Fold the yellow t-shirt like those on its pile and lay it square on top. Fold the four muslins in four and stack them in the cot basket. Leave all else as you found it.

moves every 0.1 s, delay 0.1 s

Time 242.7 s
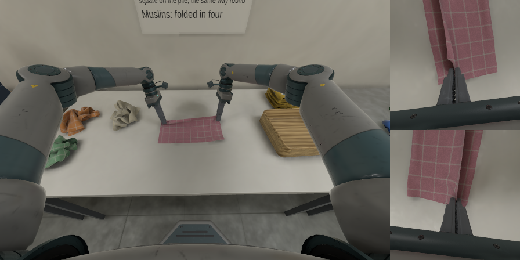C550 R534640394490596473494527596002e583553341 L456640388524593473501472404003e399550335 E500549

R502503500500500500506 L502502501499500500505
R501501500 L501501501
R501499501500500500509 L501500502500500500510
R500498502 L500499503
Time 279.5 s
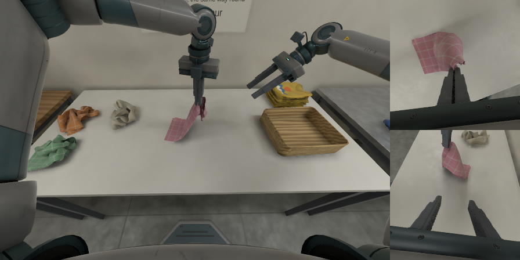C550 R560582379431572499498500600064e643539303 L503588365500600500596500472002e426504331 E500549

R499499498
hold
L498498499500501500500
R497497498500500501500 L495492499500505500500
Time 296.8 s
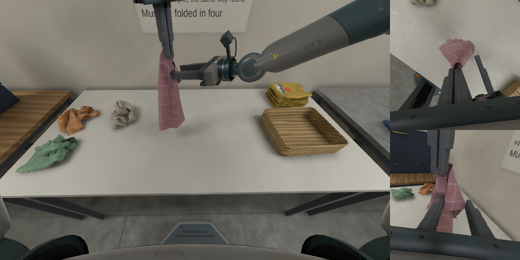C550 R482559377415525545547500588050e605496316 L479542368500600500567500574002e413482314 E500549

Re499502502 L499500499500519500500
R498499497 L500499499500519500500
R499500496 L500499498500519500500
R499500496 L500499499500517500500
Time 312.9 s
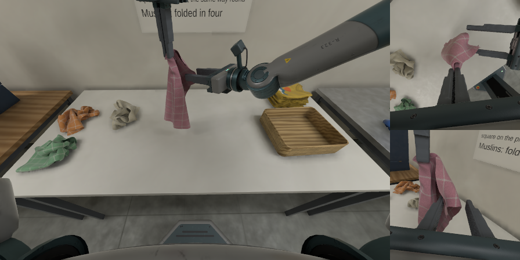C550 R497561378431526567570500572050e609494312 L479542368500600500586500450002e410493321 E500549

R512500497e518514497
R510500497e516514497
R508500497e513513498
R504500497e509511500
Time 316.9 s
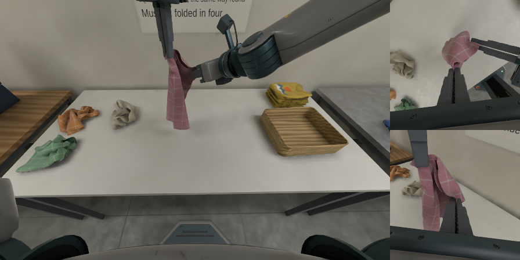C550 R498560373449549570581500559002e599477304 L479542368500600500586500450002e410493321 E500549

R500499499
hold
hold
hold
hold
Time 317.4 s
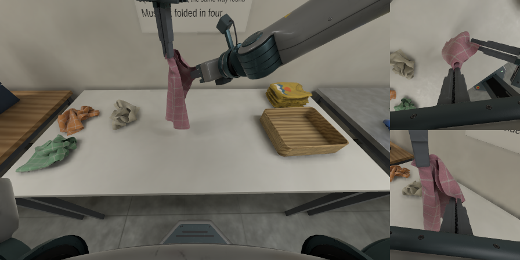C550 R498560373449549570581500559002e599477304 L479542368500600500586500450002e410493321 E500549

hold
R501499499
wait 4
R500499498500499500500
R500499498500498500500 L500499499500501500500
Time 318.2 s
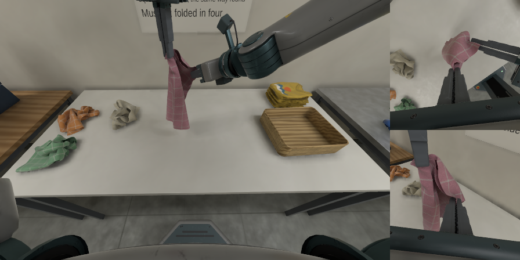C550 R498560373449549570581500559002e599477303 L479542368500600500586500450002e410493321 E500549

R501499498501496501500 L500499499500503500500
R502498498501494501500 L500499499500505499500
R503498497502490502500 L500499499500506499500
R503496496502488502500 L500498498500507499500
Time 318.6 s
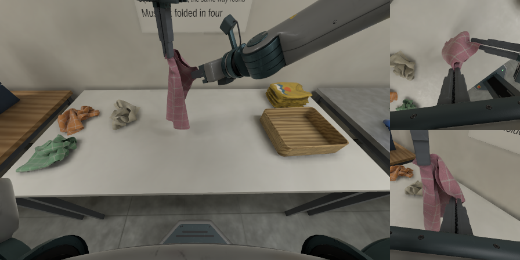C550 R499559373445548568578500563002e602479304 L479542368500600500585500447002e410494322 E500549

R503496496502485503500 L500498498500509499500e500501501
R504494495503482504500 L500498498500511499500
R505494495503480504500 L500498499500512499500
R506493495504479504500 L500497499500513499500
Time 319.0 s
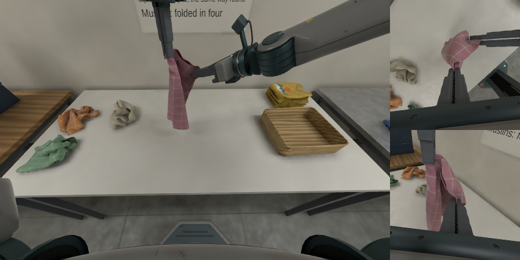C550 R500558372432544558565501576002e613486303 L479542368502600500578499438002e409494322 E500549

R505493496503479504500 L500497499500513499500
R505493495503479504500 L499497499501514499500
R505493495502479502500 L499497499501514498500
R506492495501479499500 L499497498500515498500
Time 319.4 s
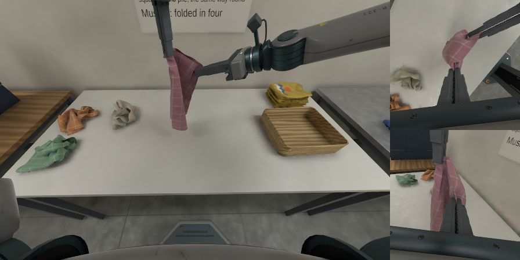C550 R501556370419540543547500588002e624497302 L479541368503600500569498428002e408495322 E500549

R505491495500479496500 L500497498500515498500
R505491496500480494500 L500497498499516498500
R505491495499480493500 L501497499500516497500
R505490496499480493500 L502496499499517497500e502505503
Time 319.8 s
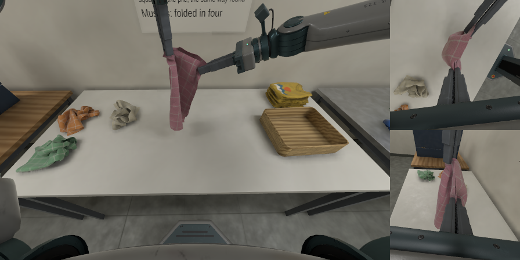C550 R504554369412543520521499598002e626499303 L479541368505600499553496415002e407497323 E500549

R505489496499480492500e482499515 L502495499500517497500
R506488495499480492500 L502495499500516498500
R507487495499484489500e479493512 L503495498500515497500
R508486495500489485500e477484506 L503495498500514497500
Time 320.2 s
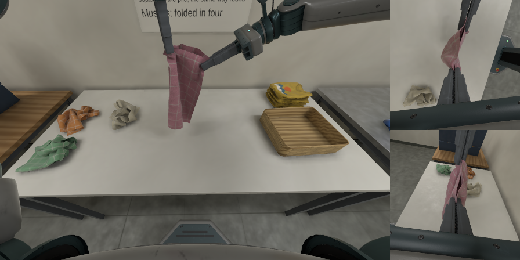C550 R506550368414551498497499600002e621497306 L480539368508600497535494406002e408498324 E500549

R508483495502493481500e476476500 L503494497499514497500
R509481494502496479500e475474497 L502493496500514497500
R510480495502497479500e474474497 L503492495500513496500
R510481495502498478500e473476498 L503492495500513496500
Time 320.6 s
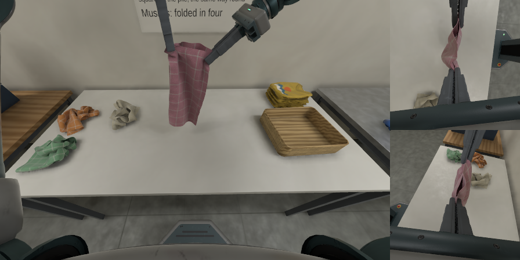C550 R509545367427568492488499599002e613490306 L481537367511599495518493402002e408500325 E500549

R509482496501499478500e471478500 L503492496499511496500
R508483497500501479500e469480501 L503493497499509497500
R508485497498503479500e466480501 L503493497499506498500
R507485496498504480500e466483502 L503494497499504498500
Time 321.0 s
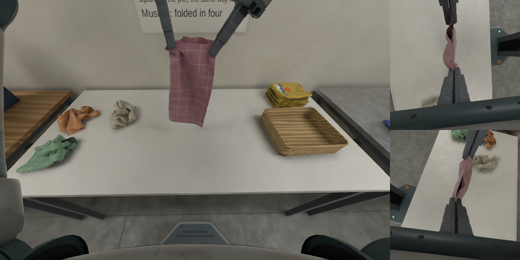C550 R513539366447584492488502599002e605482305 L483535366515599492506492401002e409500325 E500549

R505486496497505481500e467487504 L502494496499503498500
R504488496497504483500 L502495496499503498500
R504491498497504486500 L502495497
R503493498498503488500 L502496498499502499500e504496499
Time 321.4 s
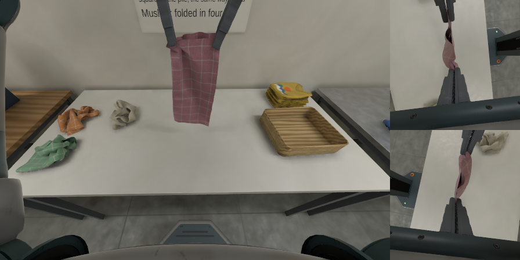C550 R515534365466594491494507600002e594476305 L484533366516598491501490400002e409500326 E500549

R503494498499503490500 L501497498500502499500e503494498
R502494497499502492500 L501497498e502493496
R501496497499501494500 Le502496498
R501497498e492504507 L500498498500501500500
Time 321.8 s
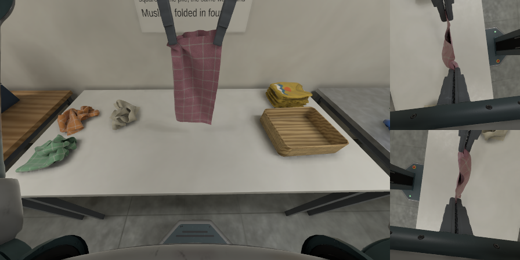C550 R516532365476597490498510600002e586473305 L484532365517598490499490401002e410498325 E500549

R501498499500500498500e497505507
hold
L501499498
hold
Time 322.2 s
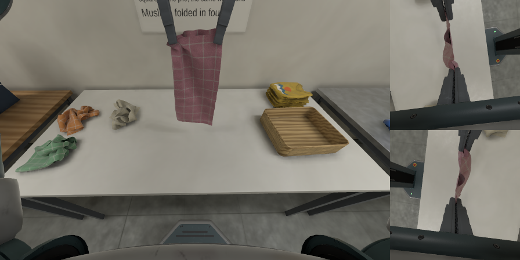C550 R516532365479597490499510599002e585473306 L484532365517598489499490401002e410498324 E500549

hold
hold
R500500499
hold
R500501499
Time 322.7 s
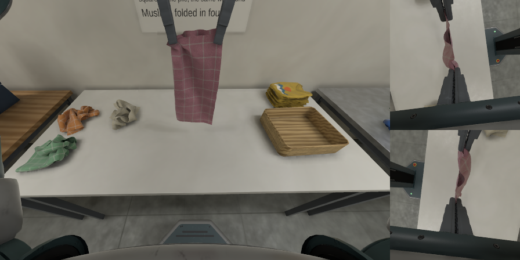C550 R516532365479597490499510599002e585473306 L484532365517598490499490401002e410498324 E500549

R500500499 L500499499
hold
hold
hold
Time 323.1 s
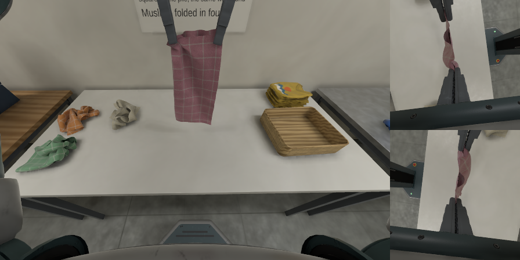C550 R516532365479597490499510599002e585474306 L484532365517598490499490401002e410498324 E500549

hold
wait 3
B500497500
B500491500
B500483500
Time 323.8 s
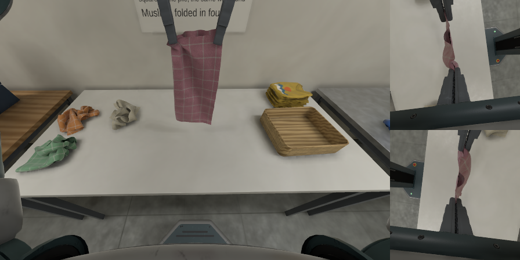C550 R516532365479597490499510599002e585474306 L484532365517598490499490401002e410498324 E500549

L504499498500500500500 B501474500
B501465499
L504499499 B501457499
B501450499
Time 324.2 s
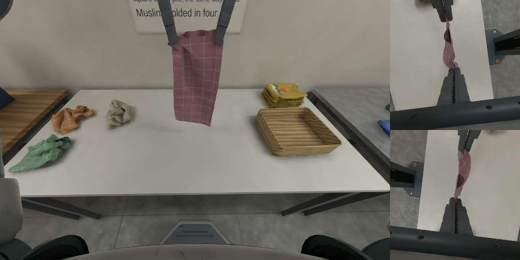C550 R516532365479597490499510600002e586474306 L485532365518598490499490401002e411498324 E500549

B501444500
B501439500
B501434499
B501430499
